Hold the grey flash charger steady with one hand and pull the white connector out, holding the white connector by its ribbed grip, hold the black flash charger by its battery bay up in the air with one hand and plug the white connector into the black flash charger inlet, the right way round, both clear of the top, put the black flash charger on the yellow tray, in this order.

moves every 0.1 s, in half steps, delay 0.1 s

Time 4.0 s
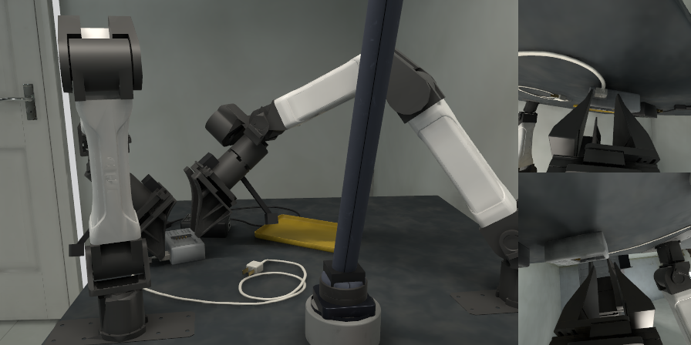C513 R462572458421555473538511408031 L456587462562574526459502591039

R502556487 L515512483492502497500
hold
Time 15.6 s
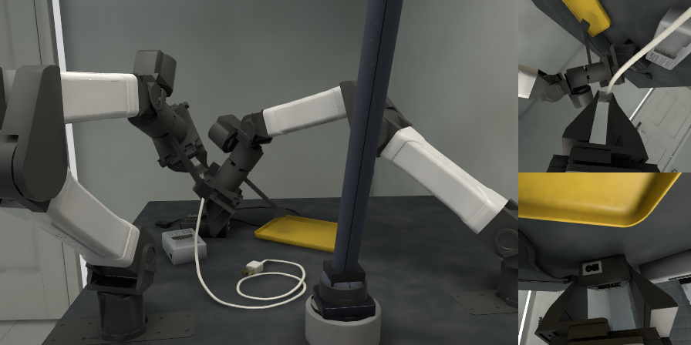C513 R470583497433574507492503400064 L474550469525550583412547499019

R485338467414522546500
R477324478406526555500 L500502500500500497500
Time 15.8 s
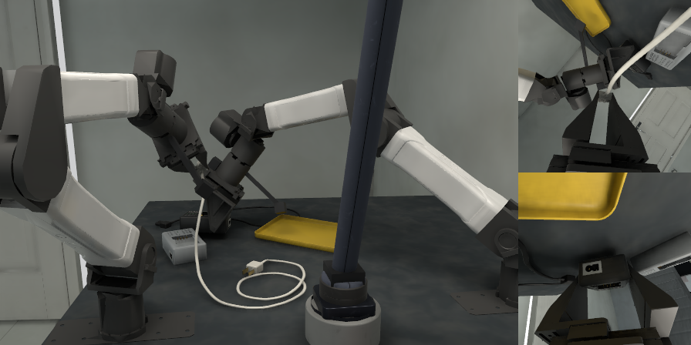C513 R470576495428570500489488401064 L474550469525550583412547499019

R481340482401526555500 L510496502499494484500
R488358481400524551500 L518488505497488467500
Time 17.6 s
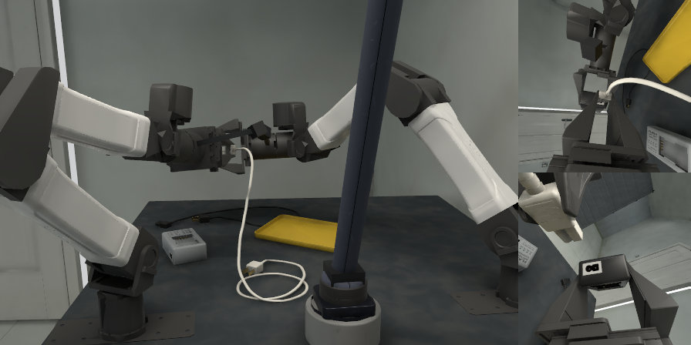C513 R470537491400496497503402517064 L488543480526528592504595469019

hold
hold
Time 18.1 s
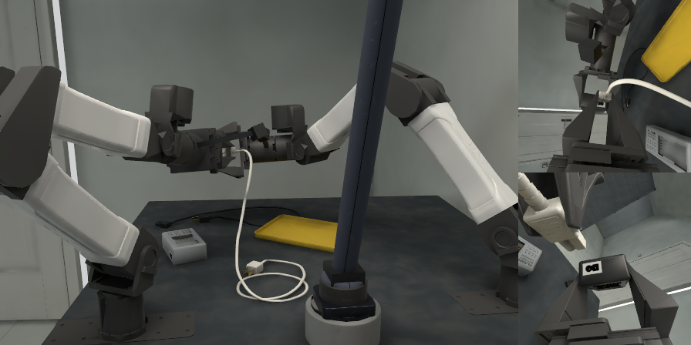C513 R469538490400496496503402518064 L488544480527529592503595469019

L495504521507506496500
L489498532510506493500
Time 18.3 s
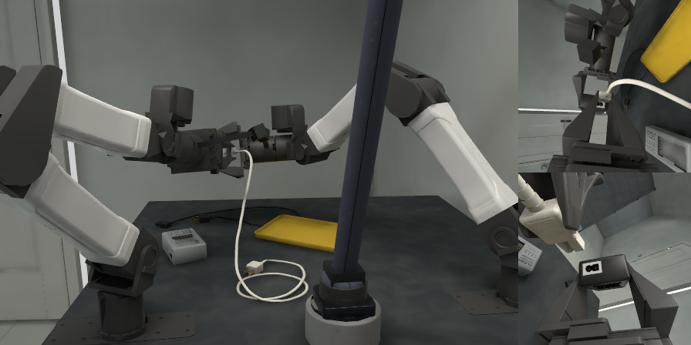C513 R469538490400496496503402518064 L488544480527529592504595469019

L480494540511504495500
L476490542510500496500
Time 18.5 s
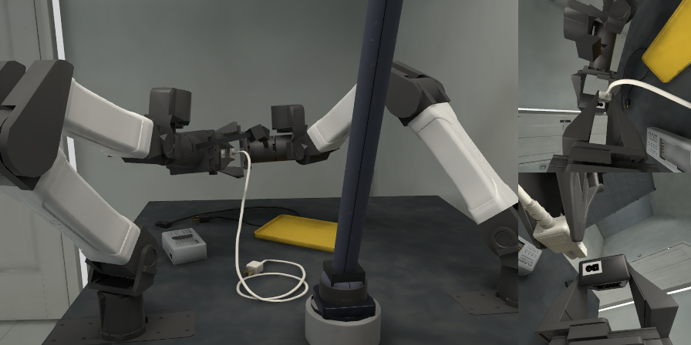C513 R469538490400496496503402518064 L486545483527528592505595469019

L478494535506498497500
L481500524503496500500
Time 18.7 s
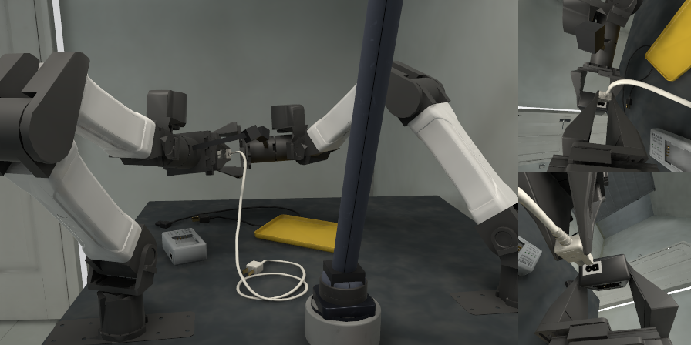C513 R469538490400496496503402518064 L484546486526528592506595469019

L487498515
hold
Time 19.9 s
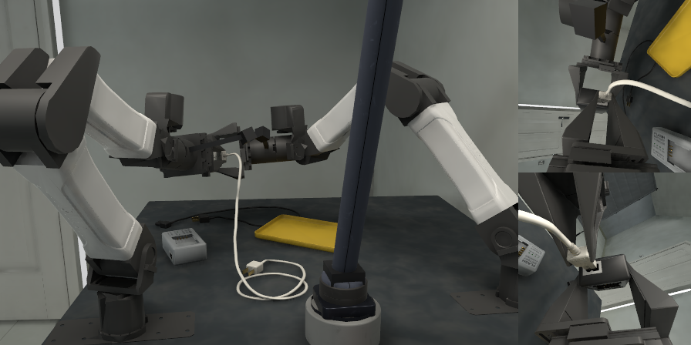C513 R470538489400498494501402519064 L483547487524529593507595469019

R508466485 L503494500
R508464485505494506500
R510464485
R510462485505492506500
hold
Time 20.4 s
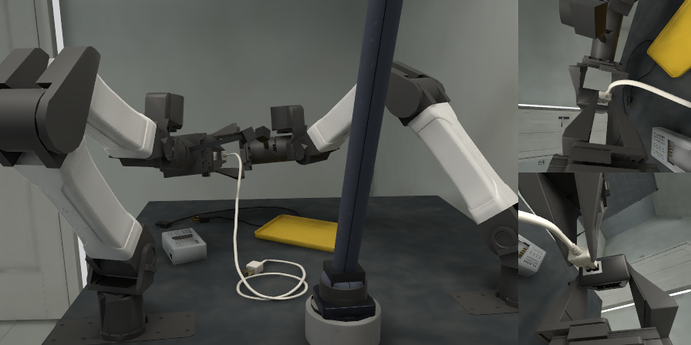C513 R470539489400498494501402519064 L483547487524529593507595469019

hold
R507462487
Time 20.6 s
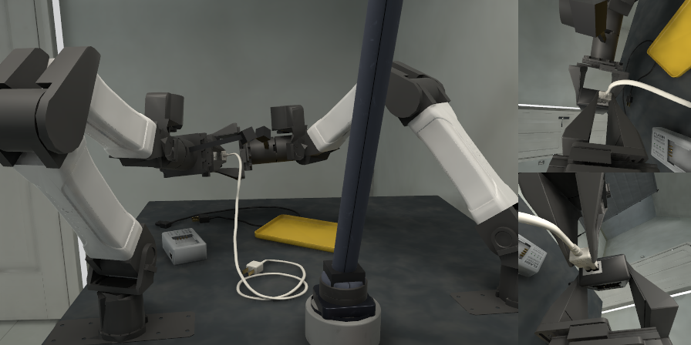C513 R470539489400498493501402519064 L483547487524529593507595469019

R506462489
hold
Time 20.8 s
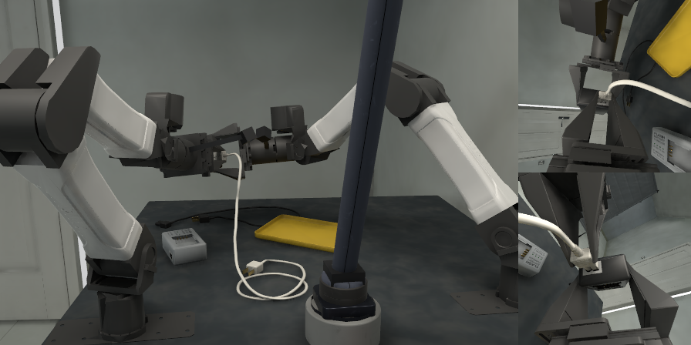C513 R470539488400498492500402520064 L483547487524529593507595469019

hold
R507456487508496509500 L499494501501498499500
R508452485511494512500 L496492504501496499500
hold
R509450483512492513500
R508450485 L494492503
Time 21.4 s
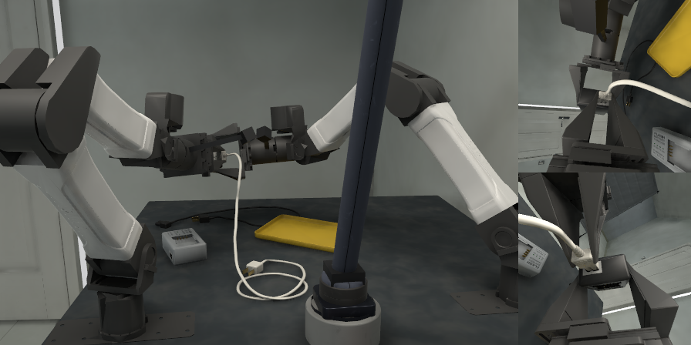C513 R470539488400498492500402519064 L482547487524529593507595469019

L494494503
R507452487512496513500
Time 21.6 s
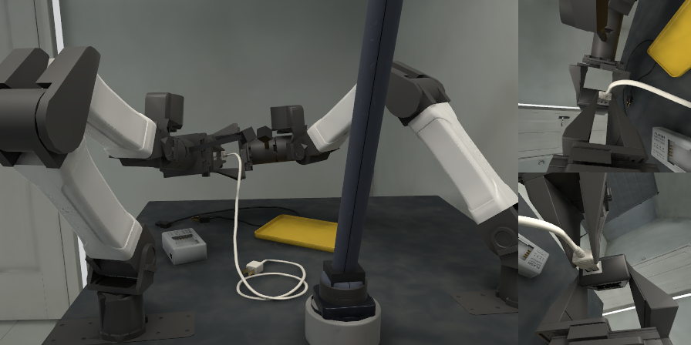C513 R470538487400498491500402519064 L482547487523529593507595469019

hold
hold
R511440476515490516500 L483512502496490501500
R514430468516484517500 L472528502490486504500
R515428464518484519500 L469530502489484505500
R517426465 L469530502
hold
L472530502
hold
hold
R517430465516484517500 L473530503
hold
R515430464
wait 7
R514430465
hold
hold
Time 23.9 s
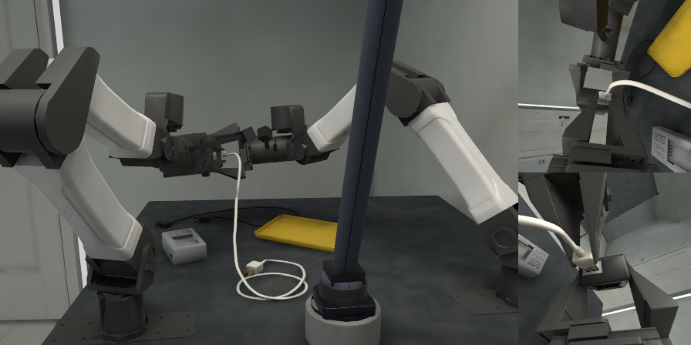C513 R470538487400498491500402519064 L482547487523529593507595469019

hold
R514432468 L476528504
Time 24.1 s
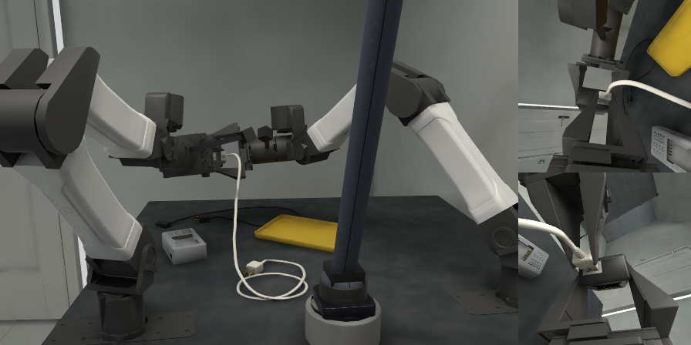C513 R470538487401498490500402519064 L482547487523530593507595468019

R514432468
hold
R514430468516486517500
L476528504
R514432468
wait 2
R527424436516470517500 L443536515487470510500
R541418401519454518500 L410546524485456514500
R556412367521436519500 L377556530484440521500
R571410336522420518500 L348566534481424526500
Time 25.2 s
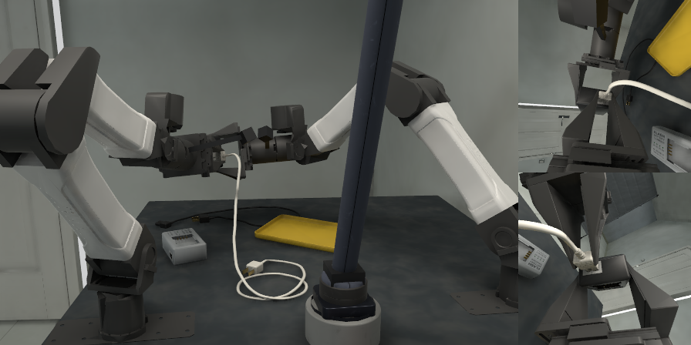C513 R470538486401497489501402518064 L482547487522530593507595468019

R587406310525404518500 L317576533478408532500
R604404286526388516500 L284584533475392537500
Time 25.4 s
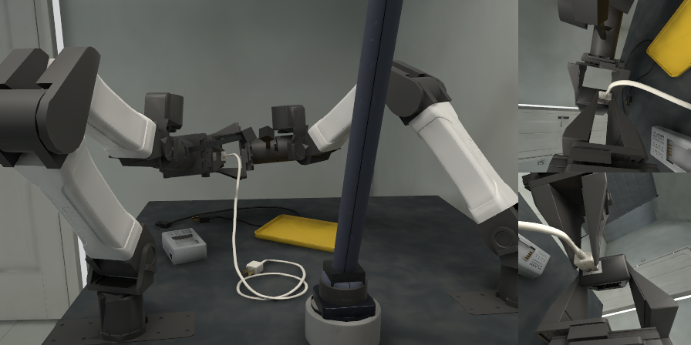C513 R471537486401497489501402519064 L482548487523531592506594467019

R616402267529376516500 L252588528473376545500
R626402252532366516500 L222594526470364550500
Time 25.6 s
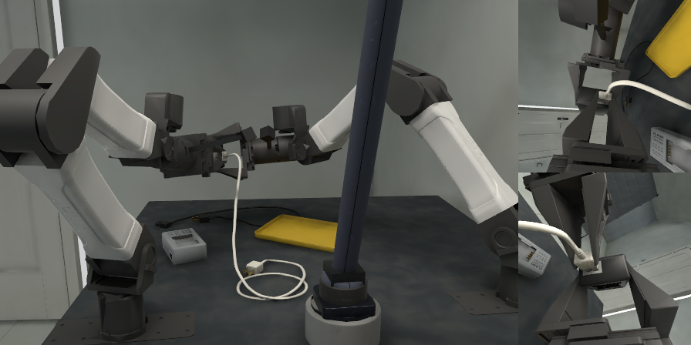C513 R471537485401496488501402519064 L482548487523531592507594467019

R625404250534364515500 L215596524470360550500
R626404252 L212596524469360551500
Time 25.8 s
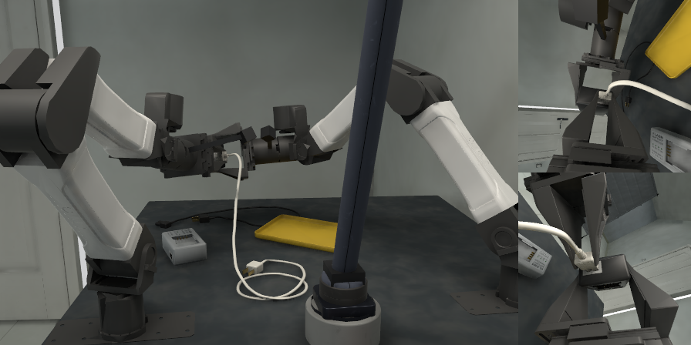C513 R471536484401496487501402520065 L481549488522531593507594467019

L215596522
R500500500500500500500 L500500500500500500500
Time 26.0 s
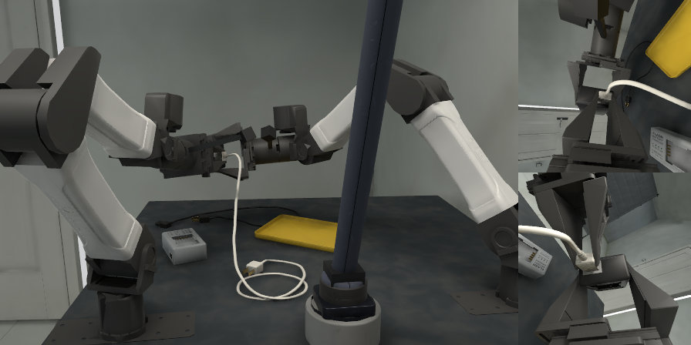C513 R471536484401496487502402520065 L481549488521531593507594467019

hold
hold
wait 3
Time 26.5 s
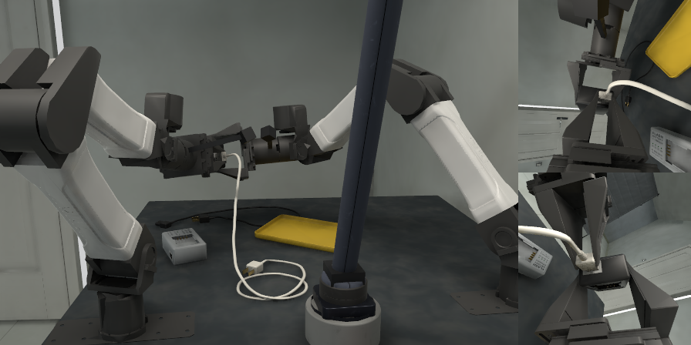C513 R472539486401498490500402520064 L482548487524530592507594468019

R499478482501490507500 L486510508497492503500
R507462458504478510500 L466520516493478507500
R515442428508464514500 L443530527488462511500
R524430406511452517500 L414542534485448517500
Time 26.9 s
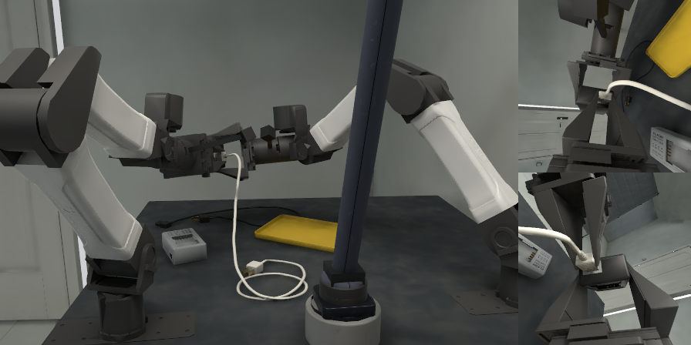C513 R472538486401498490500402520064 L482547487524530592507594468019

R533420384514440520500 L389552539481432521500
R544414357516426520500 L359566540478420526500
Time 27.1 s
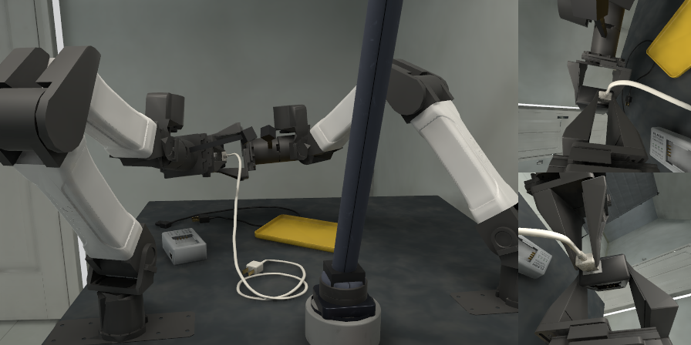C513 R472538486401498490500402521064 L482548488522531593507594467019

R557408330519412520500 L328576533475406532500
R569404305523398522500 L297588527471394539500
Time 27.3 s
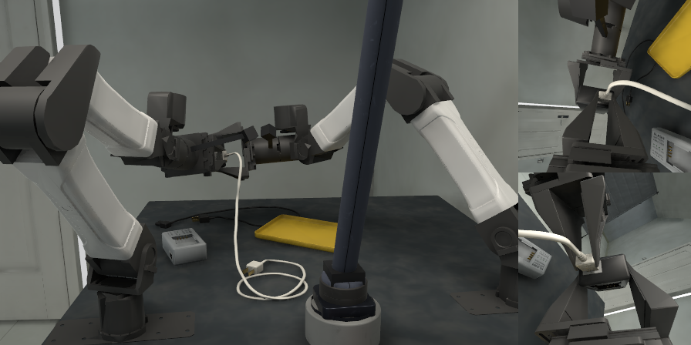C513 R472537486401497489500402521064 L482548488521531593507594467019

R583402282526384522500 L267600522466380543500
R599400261529370522500 L238612514462368550500
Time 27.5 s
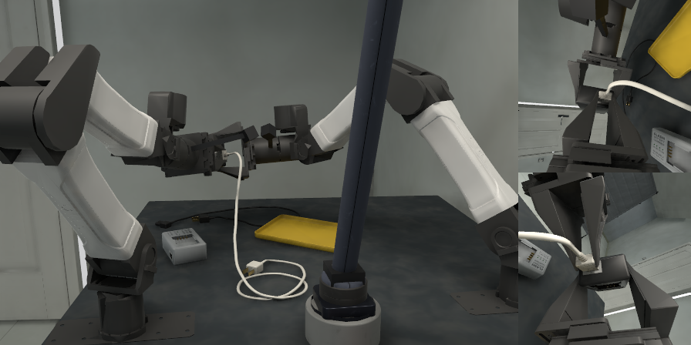C513 R472537486401497489501402521064 L482548489520531593507594467019

R612400243532358522500 L215622507459356555500
R615402240532356522500 L213626505459356555500
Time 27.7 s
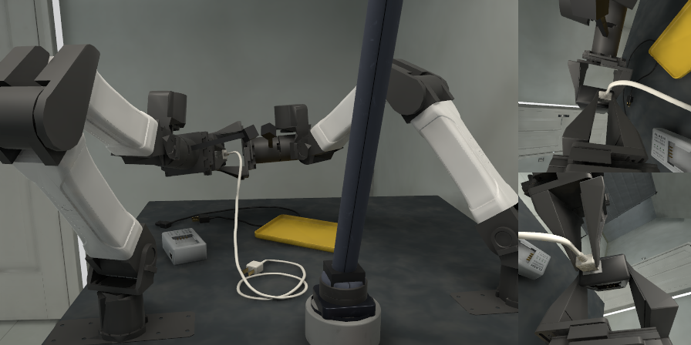C513 R472536485401496488501402522064 L481548489519531593507594467019

R613404241
R613406241532358519500
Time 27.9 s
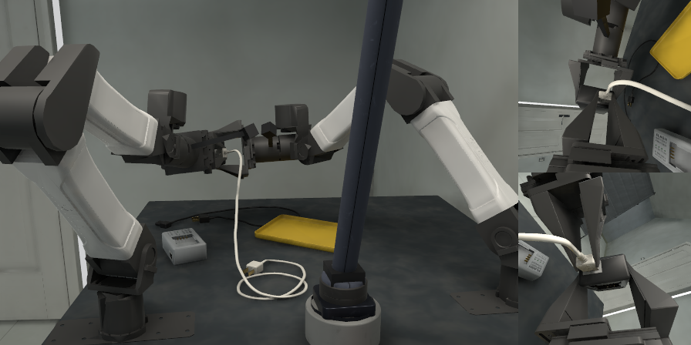C513 R472536485401495488502403522064 L481547489518530594507595468019

hold
R615410243
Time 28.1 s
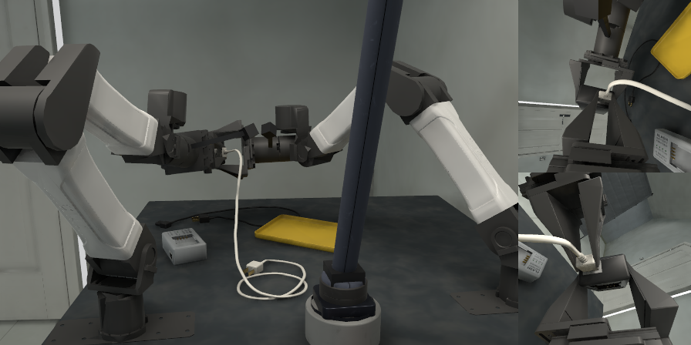C513 R471535485401494488503403523064 L481547490518530594507595468019

R500500500500500500500 L500500500500500500500
hold
hold
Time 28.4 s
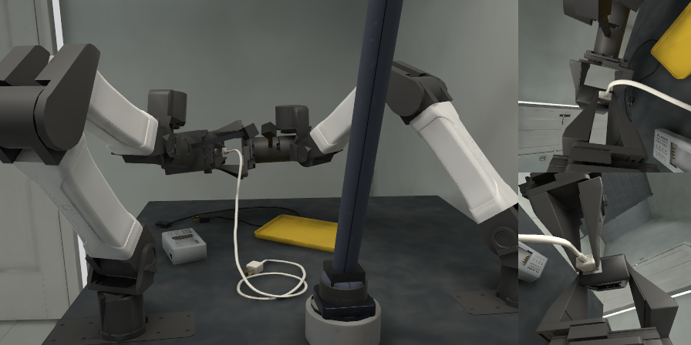C513 R472536485401494488503403523064 L481547489519530593508594468019

hold
hold
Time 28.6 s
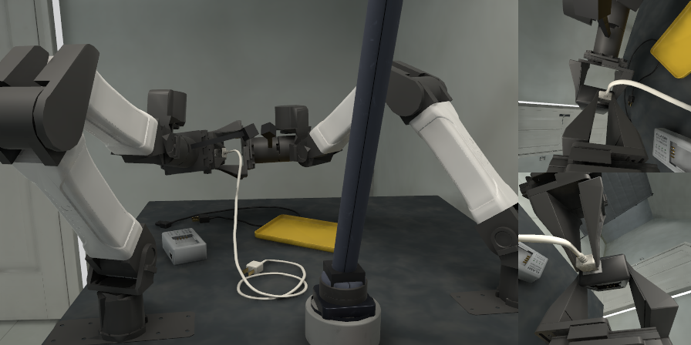C513 R472537486401495490503403524064 L482546488521530593508595468019

R507474463508482506500 L466528510493482507500
R517456437515468510500 L440548515486470511500
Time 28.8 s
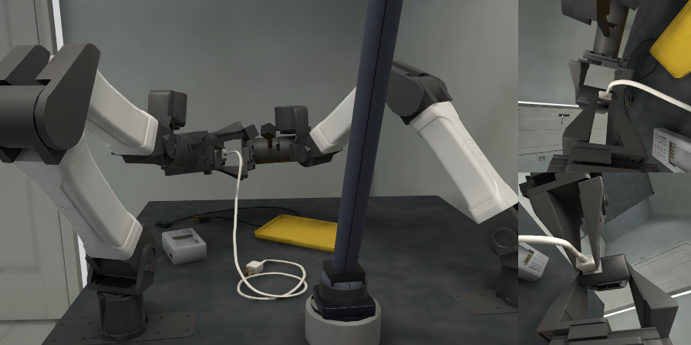C513 R472537487401495491502403524064 L482547489521530593507595468019

R528448410519454512500 L413562519481456518500
R537440385524440513500 L385576521477442522500
R546436363526428513500 L356590523474428528500
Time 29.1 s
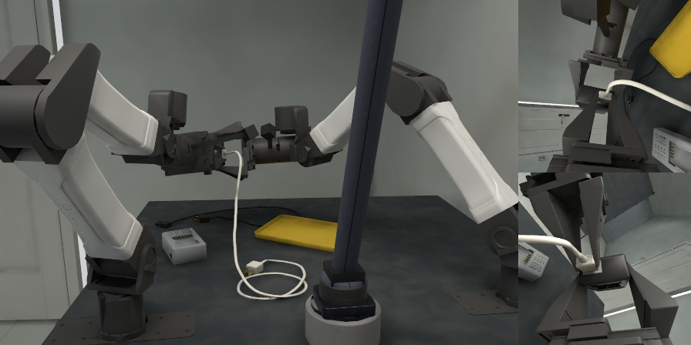C513 R472537487401495490503403522064 L482547489520530593507594468019

R555430340528416515500 L330600521469416532500
R567426321531404515500 L306608516466404537500
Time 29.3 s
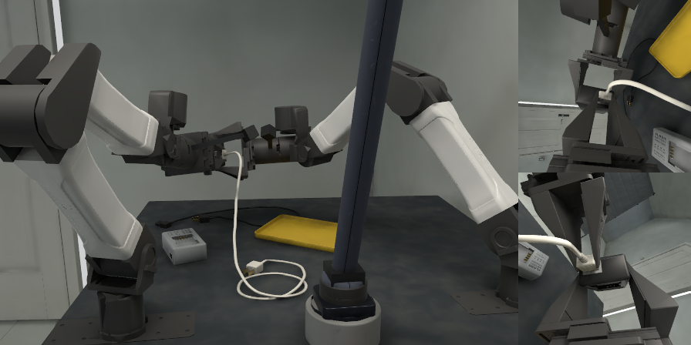C513 R472537486401495490503402521064 L482548489520531593507594467019

R578424306534396515500 L287608511466396540500
R579424304534394515500 L285608508465394541500
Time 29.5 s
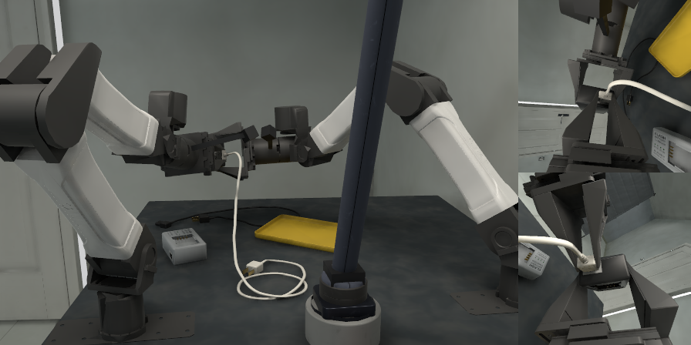C513 R472537485401495488503402521064 L481548489519532593507594466019

R580424308
hold
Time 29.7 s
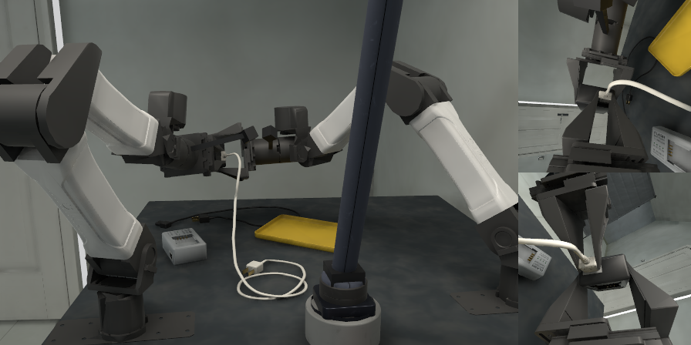C513 R472537485401496487502402521064 L481549489518533593507594466019

hold
L290600508
R580420314
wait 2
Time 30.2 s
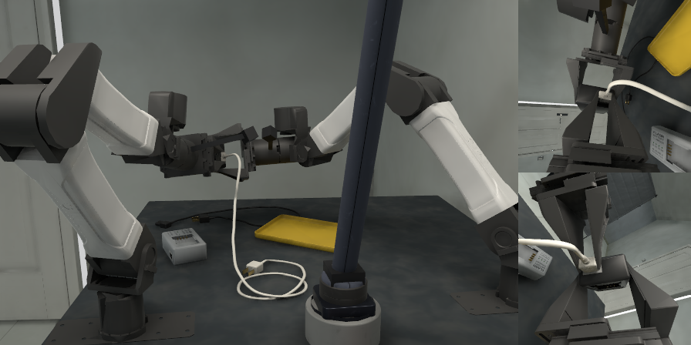C513 R472538485401496487501402521064 L481549489518533593507593465019

R561438346525416512500 L321586518475412535500
R543456377520432509500 L351572525481426529500
R532464403517448506500 L380560525484440524500
R523468429514460506500 L409548523488452519500
R513472452511474506500 L437534518493466513500
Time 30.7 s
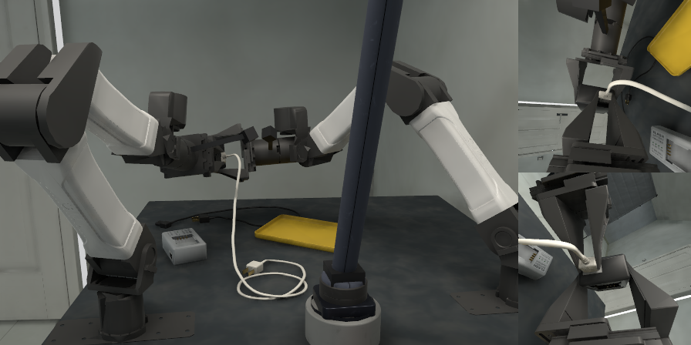C513 R472538485401497487500402521064 L481550489518534592507593465019

R505474476508486506500 L464518512497480508500
R499480499507498504500 L490506507501492504500
